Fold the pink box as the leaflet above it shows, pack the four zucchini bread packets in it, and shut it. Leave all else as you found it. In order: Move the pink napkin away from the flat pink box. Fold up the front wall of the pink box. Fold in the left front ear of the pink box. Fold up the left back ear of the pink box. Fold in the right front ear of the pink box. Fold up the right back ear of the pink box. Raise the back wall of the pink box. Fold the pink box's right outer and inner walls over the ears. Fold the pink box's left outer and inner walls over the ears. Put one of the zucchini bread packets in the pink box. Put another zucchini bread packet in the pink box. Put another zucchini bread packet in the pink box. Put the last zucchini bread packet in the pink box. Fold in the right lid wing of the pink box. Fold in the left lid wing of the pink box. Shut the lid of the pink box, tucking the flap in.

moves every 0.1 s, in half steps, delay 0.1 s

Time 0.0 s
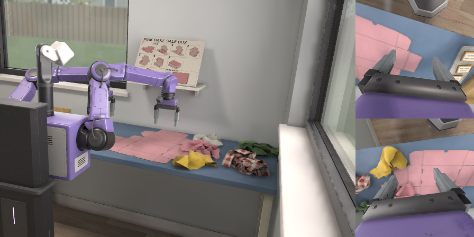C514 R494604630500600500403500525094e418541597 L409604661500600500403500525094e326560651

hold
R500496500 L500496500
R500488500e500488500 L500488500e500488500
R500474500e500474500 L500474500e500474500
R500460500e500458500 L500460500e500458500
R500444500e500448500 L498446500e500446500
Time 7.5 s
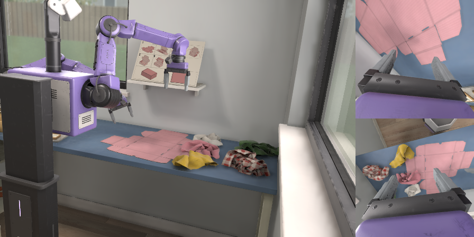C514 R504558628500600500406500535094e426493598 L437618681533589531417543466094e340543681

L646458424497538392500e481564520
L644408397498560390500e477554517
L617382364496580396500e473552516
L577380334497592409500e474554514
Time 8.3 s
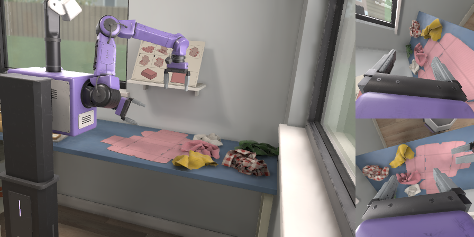C514 R504558628500600500406500535094e426492598 L460597640591527469472596502094e335559685

L379552347530604503500e476550505
L366586383541594516500e474550504
L363616428555582528500e477546503
L369634472566568533500e479542501
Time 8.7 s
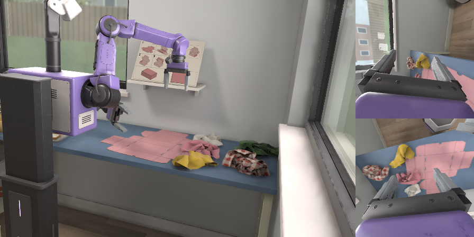C514 R504558628500600500406500535094e426493598 L442606618564539434477592531094e331566686

L383638515576556535500e484536500
L399632552583546530500e488526499
L416616576588544526500e500512498
L432594595588546519500e504502499
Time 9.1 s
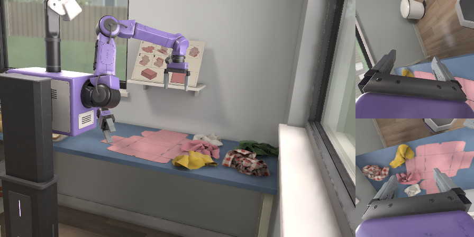C514 R504558628500600500406500535094e426493598 L425626622538572442478568570094e329571686

L444572604586550517500e517490498
L455552608581554515500e523482497
L464534606574556516500e525476498
L469520602566554516500e528474496
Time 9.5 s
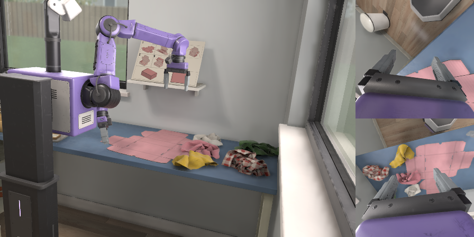C514 R504558628500600500406500535094e426493598 L417636637519593470496532595094e331570686

L475508595558550516500e521480497
L480500584550546514500e524480495
L484494572544540515500e519482496
L489492561536532513500e515484497
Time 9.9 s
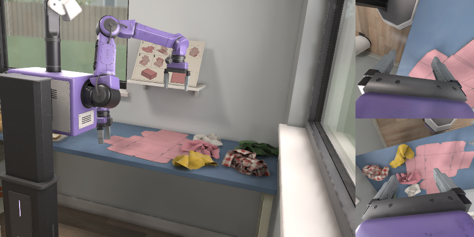C514 R504558628500600500406500535094e426493598 L414638650507600494518505598094e334567685

L492492550528524511500e511486498
L494492534519516507500e509490498
L495496521511510505500
hold
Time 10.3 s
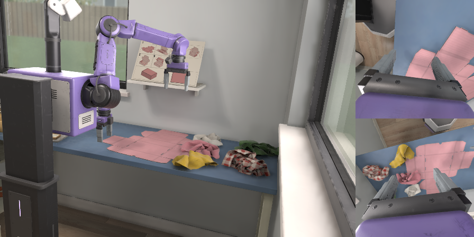C514 R504558628500600500406500535094e426493598 L413636656502600505529494596094e335565685

hold
hold
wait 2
R498508501498498501500
R495522505491498504500
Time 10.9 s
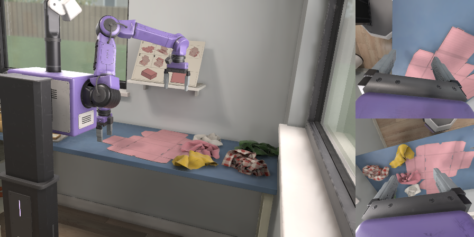C514 R504558628500600500406500535094e426493598 L412636657502600506530493595094e335565685

R487542509484494508500e521504515
R482562516474492512500e532508522
R474584521468488515500e545512527
R466602523461484517500e555518536
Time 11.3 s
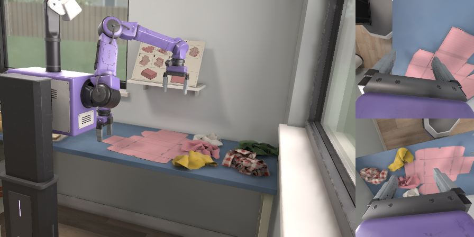C514 R502566630495599489405499531094e430494601 L412636657502600506530493595094e335565685

R457618523454480520500e563526544
R447630522450474521500e572534550
R439640522447470522500e581544555
R429648522450466521500e587552556
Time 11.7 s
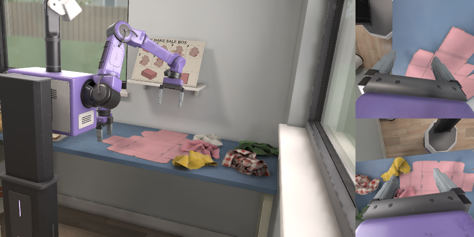C514 R495585633488592464402495521094e440498608 L412636657502600506530493595094e335565685

R421650522452462521500e594562556
R412650524458458519500e596572552
R405646526465456518500e599584549
R400640531475456517500e601594543
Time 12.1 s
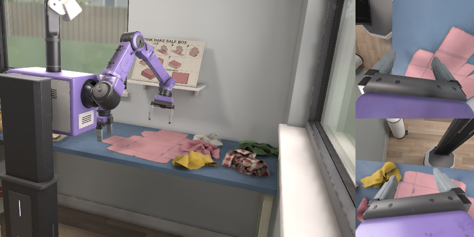C514 R482607636489579440401488502094e454508616 L412636657502600506530493595094e335565685

R398630539486458515500e601602535
R396620549499464514500e599608524
R399606560512472511500e596614513
R407592570522482510500e592616502
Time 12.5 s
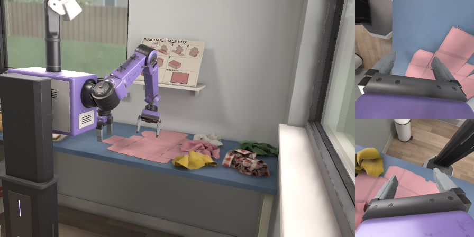C514 R467626643496575434403480483094e469524622 L412636657502600506530493595094e335565685

R419576579531492508500e587616490
R438560588538504505500e584616477
R458544595545516503500e578612466
R487528598548528497500e572606456
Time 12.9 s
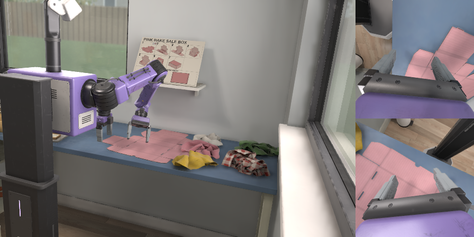C514 R456637655495584446405481477094e481542620 L412636657502600506530493595094e335565685

R516516596549538493500e567600446
R544506591546546490500e560594438
R568498582544550488500e552584439
R592492572541554485500e545572435 Le500498500
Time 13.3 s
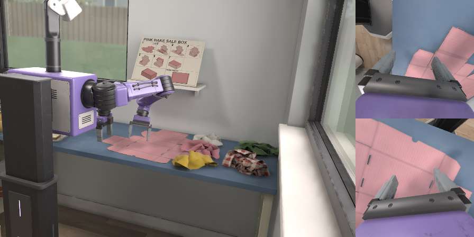C514 R460639669490595469401488494094e491556612 L412636657502600506530493595094e335565685

R607490559537556484500e538560435 Le500496500
R615488544531556483500e532548438
R616486530527552484500e526540445
R611484519523548483500e521536446
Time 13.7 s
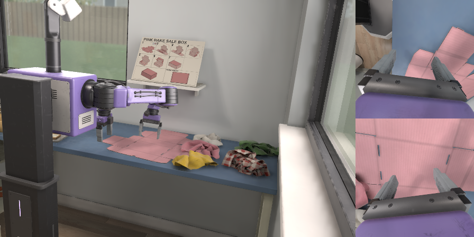C514 R476637677492599489402495521094e496564603 L412636657502600506530493595094e335565685

R600486510518540484500e517526455
R585488504513534487500e513522464
R565490502511526490500e509514471
R543492500 L500498500
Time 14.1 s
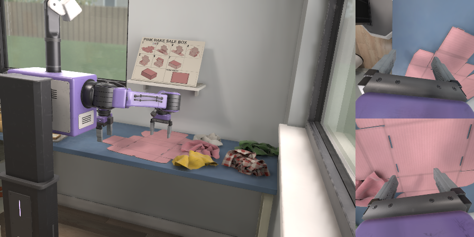C514 R490635678498600498408499539094e498568597 L412636657502600506530493595094e335565685

R525494500
R511498498502504499500
hold
R500500500500500498500
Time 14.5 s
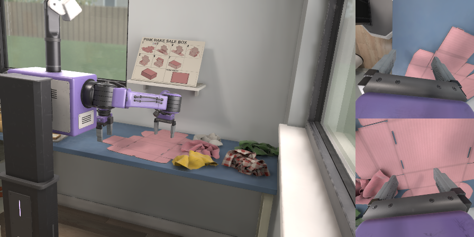C514 R493635678499600500410499543094e499568595 L412636657502600506530493595094e335564685

hold
hold
R498516500
R498532500
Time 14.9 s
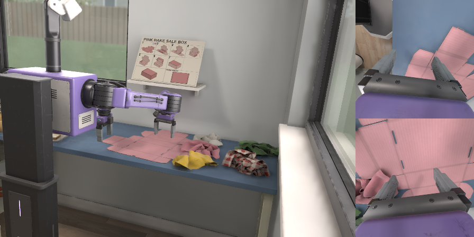C514 R493635678500600500410500543094e498568595 L412636657502600506530493595094e335564685

R498560500
R500576500
R500582500e491534510
R500574500
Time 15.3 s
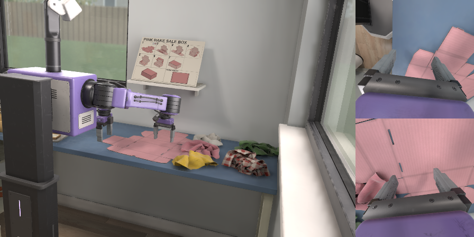C514 R493645678500600500410500543094e498572597 L412636657502600506530493595094e335564685

R498560500
R498544500
R491528502
R485516504
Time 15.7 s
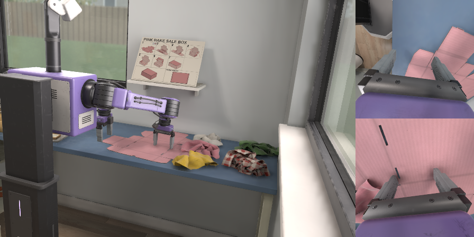C514 R492653678500600500410500543094e497575598 L412636657502600506530493595094e335564685

R473506508500498500500
R463506509
R456506512500496500500
R454508513500496500500
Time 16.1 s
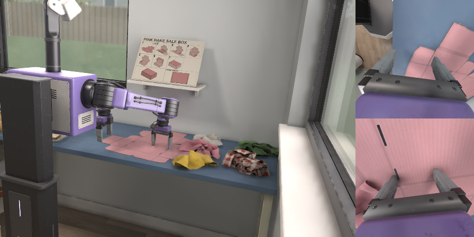C514 R488653680500600500409500542094e496575599 L412636657502600506530493595094e335565685

R456508510e492508517
R465508508498496500500e492508515
R476508505e494510509
hold
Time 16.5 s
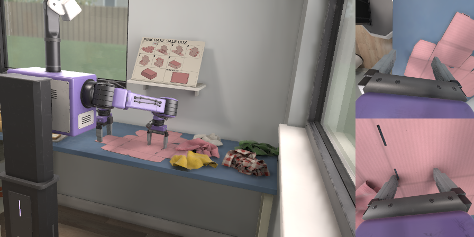C514 R483653681500600500409500540094e495576601 L412636657502600506530493595094e335565685

hold
hold
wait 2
R498494500
R500480500
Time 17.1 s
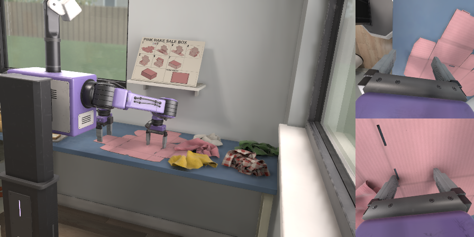C514 R482653681500600500408500540094e495576601 L412636657502600506530493595094e335565685

R506458499500502500500 L503500503
R517438498500502500484 L507500506
R545432492 L524504518500504500500e514510495
R574434491500500500477 L543508533498506501500e523520491
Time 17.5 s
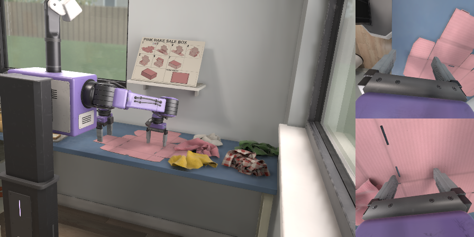C514 R483647681500600500409500541078e496572600 L413636657502600506530493595094e336565685

R604444488 L566512551498508501500e541528483
R620452488500500500481e510486478 L579514563496510501500e550532479
R628464490e505492487 L588516571496510501500e560528473
R629476492500500500482 L589516573496510501500e564530466
